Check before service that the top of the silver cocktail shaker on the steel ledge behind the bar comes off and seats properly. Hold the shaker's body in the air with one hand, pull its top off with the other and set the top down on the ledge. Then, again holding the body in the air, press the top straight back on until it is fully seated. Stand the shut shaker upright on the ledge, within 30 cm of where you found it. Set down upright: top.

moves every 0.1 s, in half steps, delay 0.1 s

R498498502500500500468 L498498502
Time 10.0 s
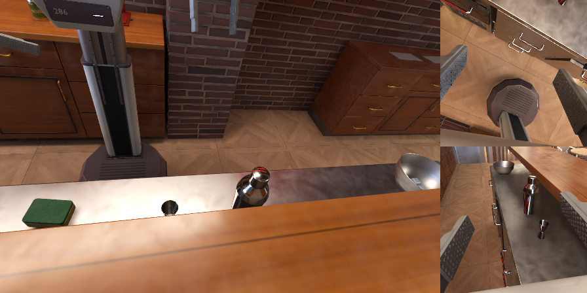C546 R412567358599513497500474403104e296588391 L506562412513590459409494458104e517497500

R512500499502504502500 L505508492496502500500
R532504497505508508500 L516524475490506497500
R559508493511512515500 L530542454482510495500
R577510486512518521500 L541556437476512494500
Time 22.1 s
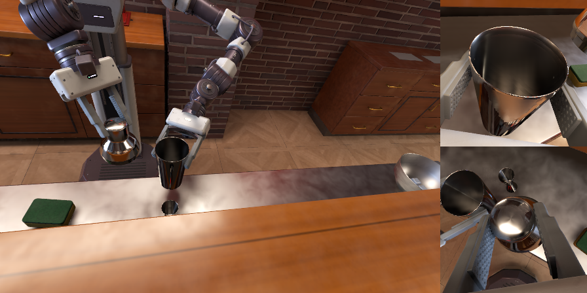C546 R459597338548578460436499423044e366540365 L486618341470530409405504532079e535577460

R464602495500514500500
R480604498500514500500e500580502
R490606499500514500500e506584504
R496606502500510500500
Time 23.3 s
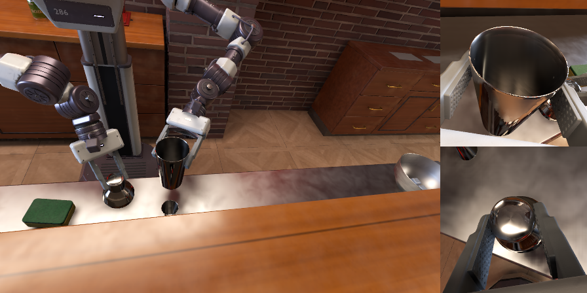C546 R453644336542578454426500433044e362573367 L486618341470530409405504532079e535577460

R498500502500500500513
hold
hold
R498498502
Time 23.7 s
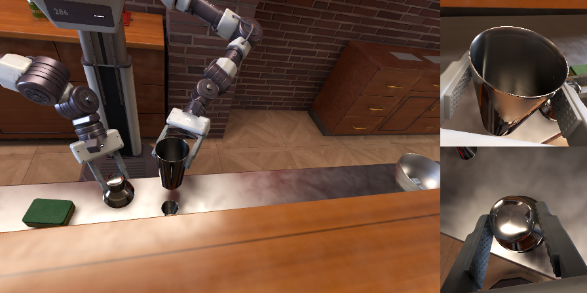C546 R453644336542578454426500433052e361573367 L486618341470530409405504532079e535577460

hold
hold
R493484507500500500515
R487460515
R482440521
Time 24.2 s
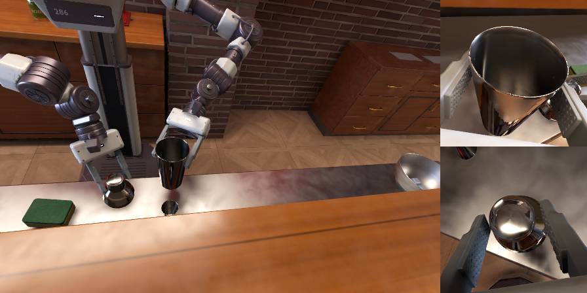C546 R452643337542578454426500433065e360571366 L486618341470530409405504532079e535577460

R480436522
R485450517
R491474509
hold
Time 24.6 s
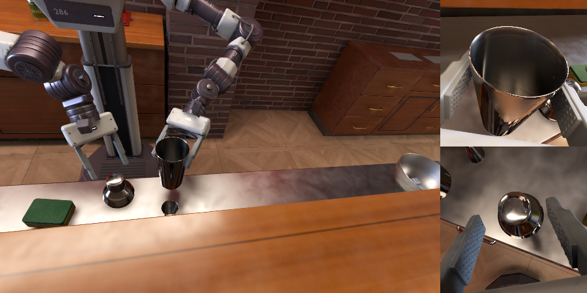C546 R449632340542578454426500433072e359566365 L486618341470530409405504532079e535577460

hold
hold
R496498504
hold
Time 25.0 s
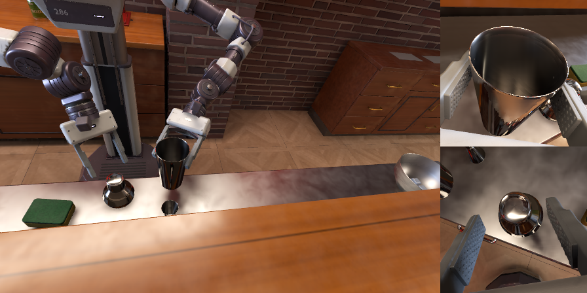C546 R449632340542579454426500433072e359566365 L486618341470530409405504532079e535577460

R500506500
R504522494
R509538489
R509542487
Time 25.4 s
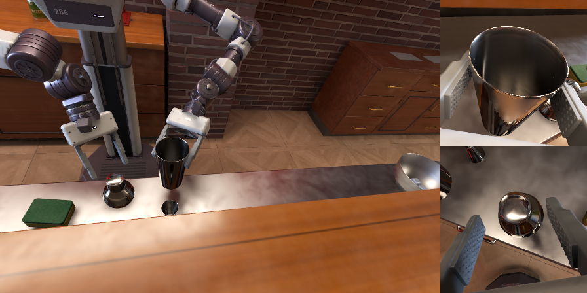C546 R450635340541579454426500433072e360569366 L486618341470530409405504532079e535577460

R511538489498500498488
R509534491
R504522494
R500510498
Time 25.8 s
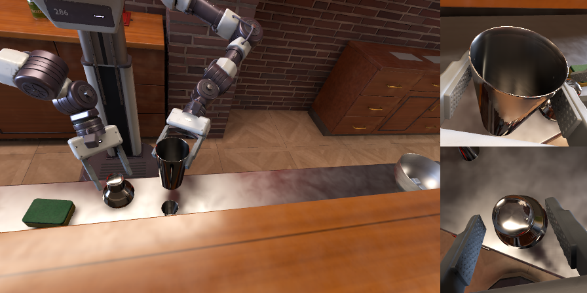C546 R452642337542578454426500433067e361572367 L486618341470530409405504532079e535577460

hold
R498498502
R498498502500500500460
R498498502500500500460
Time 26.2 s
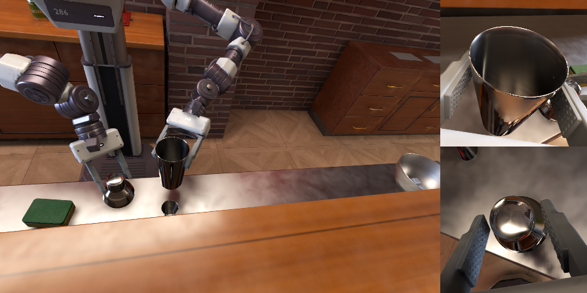C546 R453644336542578454426500433058e361573367 L486618341470530409405504532079e535577460

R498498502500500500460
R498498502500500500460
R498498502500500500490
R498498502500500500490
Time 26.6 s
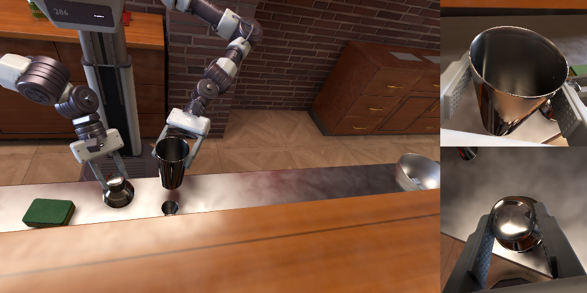C546 R453644336542578454426500433044e361573367 L486618341470530409405504532079e535577460

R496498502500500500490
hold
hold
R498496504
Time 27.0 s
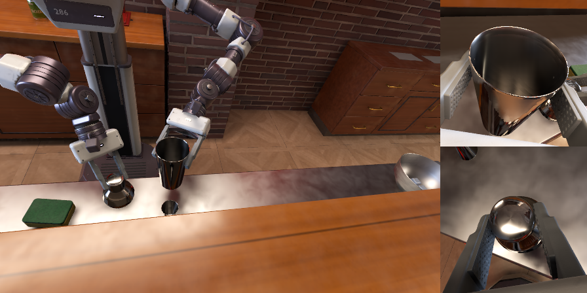C546 R453644336542578454426500433044e361573367 L486618341470530409405504532079e535577460

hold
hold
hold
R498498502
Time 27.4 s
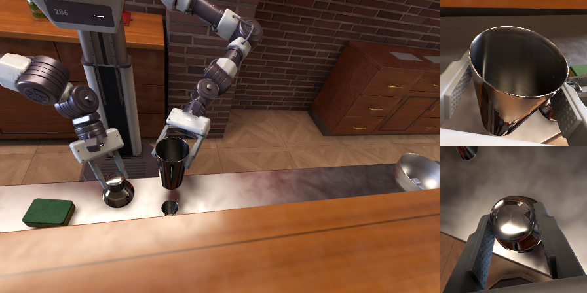C546 R453644336542578454426500433044e361573367 L486618341470530409405504532079e535577460

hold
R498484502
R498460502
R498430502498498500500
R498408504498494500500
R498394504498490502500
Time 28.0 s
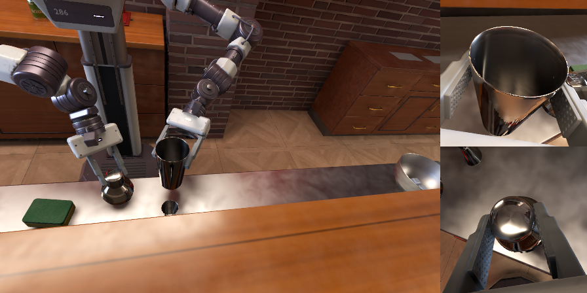C546 R453635336542578454427500432044e361566365 L486618341470530409405504532079e535577460

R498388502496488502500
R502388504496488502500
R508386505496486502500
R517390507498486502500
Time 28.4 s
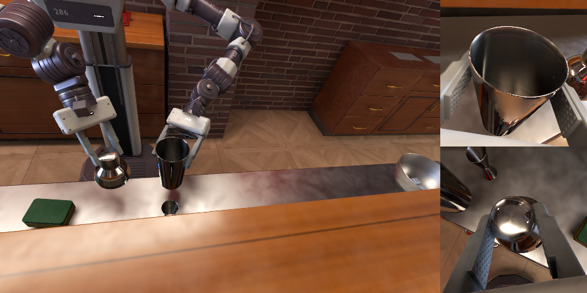C546 R453616337545577455432498427044e360556364 L486618341470530409405504532079e535577460

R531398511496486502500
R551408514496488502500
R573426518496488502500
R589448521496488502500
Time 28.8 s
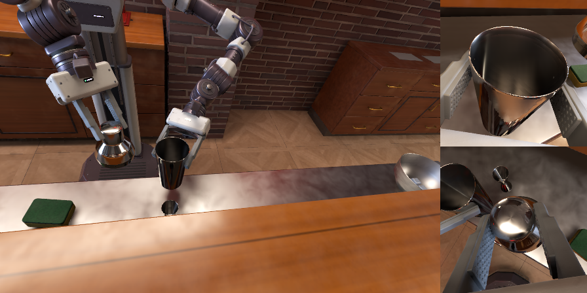C546 R461593339548577458440495420044e369539366 L486618341470530409405504532079e535577460

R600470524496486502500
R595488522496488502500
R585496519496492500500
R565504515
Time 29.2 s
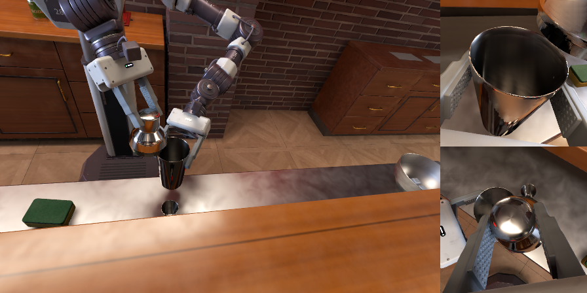C546 R482589343550577461447492415044e387535373 L486618341470530409405504532079e535577460

R541512511
R519514508
hold
hold
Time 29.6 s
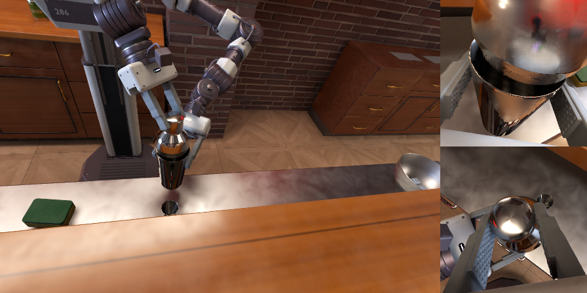C546 R490591345551577461448491415044e392537376 L486618341470530409405504532079e535577460

R496498502
hold
R498500504
R498502504
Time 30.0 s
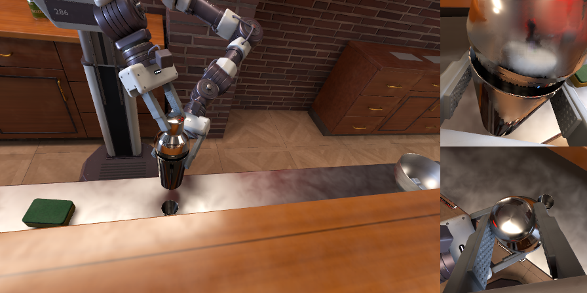C546 R490591345551577461448491415044e393537376 L486618341470530409405504532079e535577460

R498506502
R498508504500498500500
R497504508
R499500512
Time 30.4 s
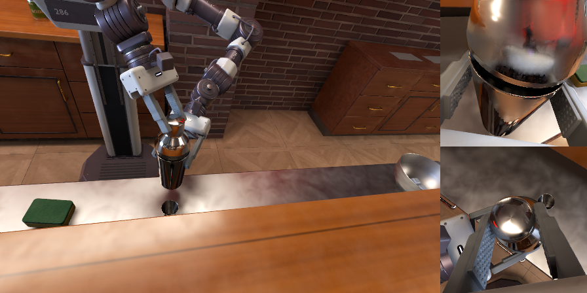C546 R490593345551577461448491415044e393538376 L486618341470530409405504532079e535577460

R497500508502500500500
R498502504504500500500
R496502500506500498500
R494504498508500497500
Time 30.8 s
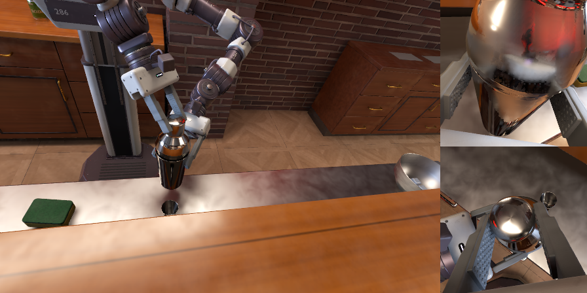C546 R491594346551578463449493415044e393538376 L486618341470530409405504532079e535577460

R492504495508500495500
R492504495508500497500
R494506498
R496508500502500498500
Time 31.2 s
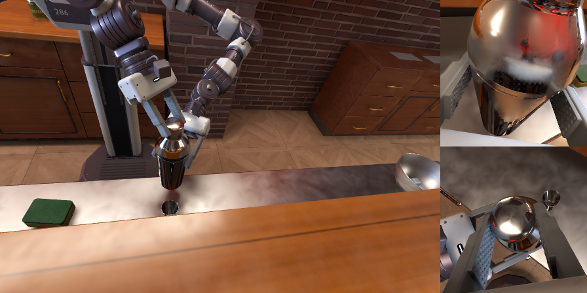C546 R490595344553578467449498414044e392540375 L486618341470530409405504532079e535577460

R498510504
R496510502
R496510502 L496492502498500500500
hold
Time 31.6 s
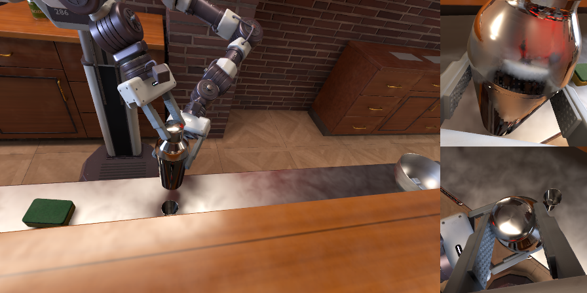C546 R490596344553578468449500414044e391541375 L486619341471531409405504532079e535577460

R496496504 L498496502500500500500
hold
hold
L498498504
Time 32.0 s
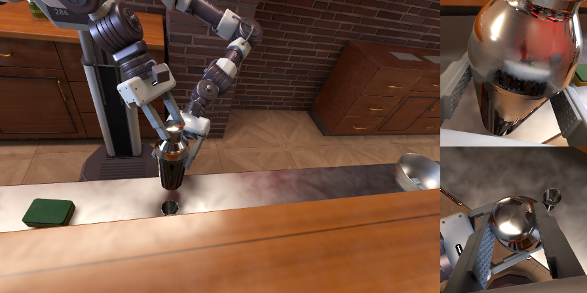C546 R490596344553578468449500414044e391541375 L486618341470531409405504532079e535577460

R496498502
hold
R496498502500500500513
hold
hold
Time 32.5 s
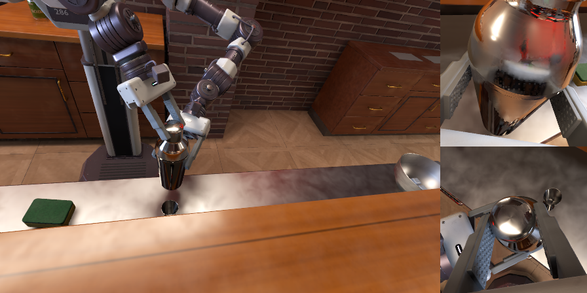C546 R490596344553578468449500414047e391541375 L486619341471531410405504532079e535577460

L498498504
hold
hold
R492484505500500500523
R485460509
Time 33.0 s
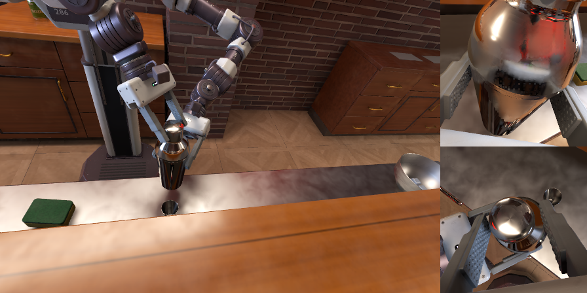C546 R490596344553578468449500414057e391540375 L486619341471531410405504532079e535577460

R470436518 L498510502498500500500
R451422530 L498534504
R432430543e447442488 L496554504498500500500
R415452553e431436486 L496558504
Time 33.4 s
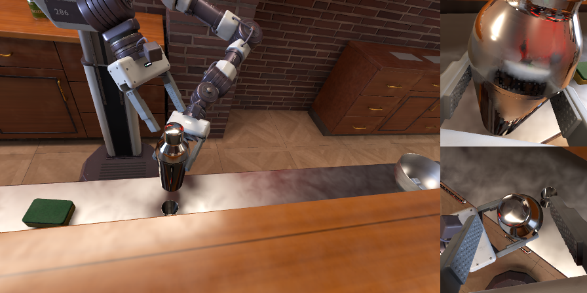C546 R485586347553578468449500414080e387535373 L486622341470530409405504532079e534579460

R415476555e429448488 L498550504498500500500
R426488548e438458493 L498534504
R449496532e464476497 L498516502
R475498516
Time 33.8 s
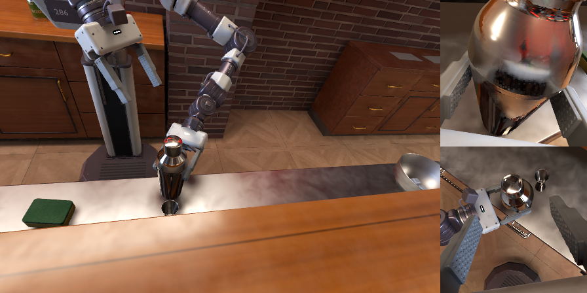C546 R468579357554578468449500414080e370522370 L486633341470529409405504532079e531585459

L500500502
hold
hold
hold
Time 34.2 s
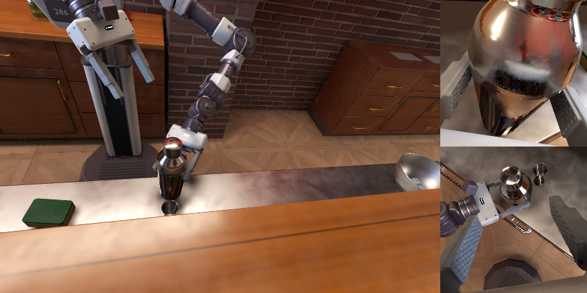C546 R466579358553579468449500414080e370522370 L486633341470529409405504532079e531585459

hold
L500500502500500498515
R498498504
hold
hold
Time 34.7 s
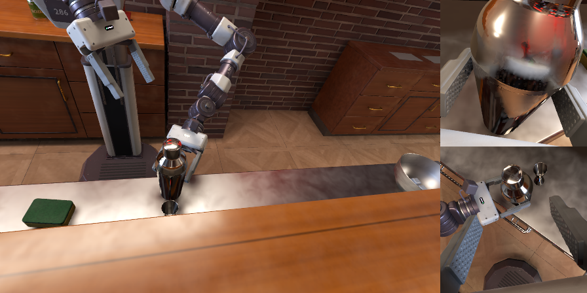C546 R466579358553579468449500414080e370522370 L486634341470530409405505532090e531585459

hold
hold
L501492514500500500509
L507486535
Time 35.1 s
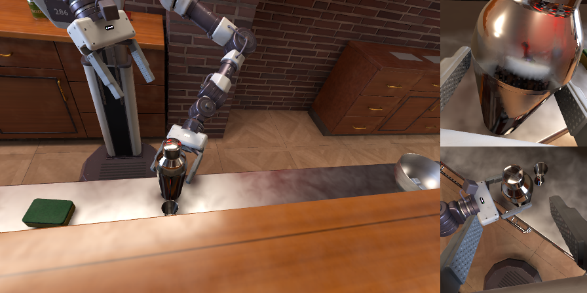C546 R466579358553579468449500414080e370522370 L487633342470530409405505532095e532585459

L517478560
L523470580
L529462591
L528458593
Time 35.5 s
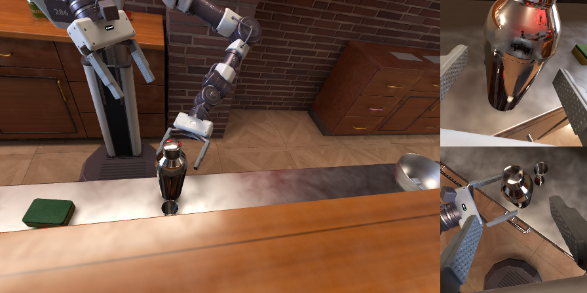C546 R466579358553579468449500414080e370522370 L491629354471530409405505532104e535578467

L523462582
L517468566
L511478543
L504490520
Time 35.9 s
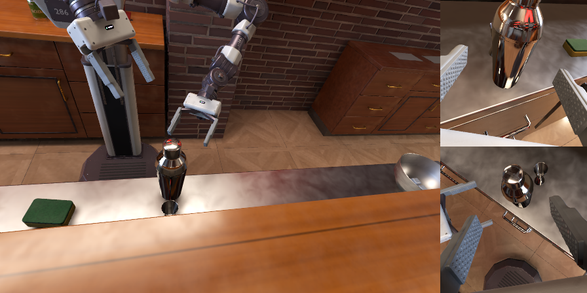C546 R466579359553579468449500414080e370522370 L496622370471530409405505532104e539562480

hold
L498498500
hold
hold
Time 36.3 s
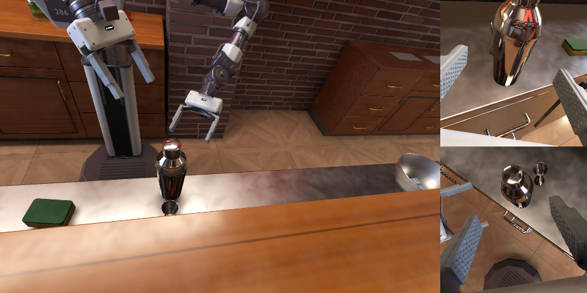C546 R466579358553579468449500414080e370522370 L496621371470530409405505532104e539561480

hold
hold
hold
hold
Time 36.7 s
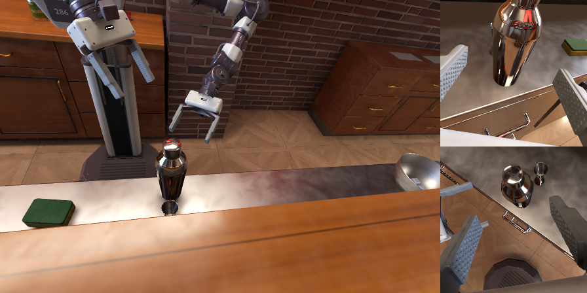C546 R466579358553579468449500414080e370522370 L496621371470530409405505532104e539561481

hold
hold
hold
hold
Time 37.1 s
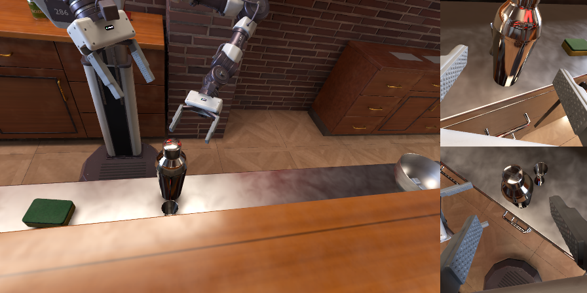C546 R466579358553579468449500414080e370522370 L496621371470530409405505532104e539561481

done
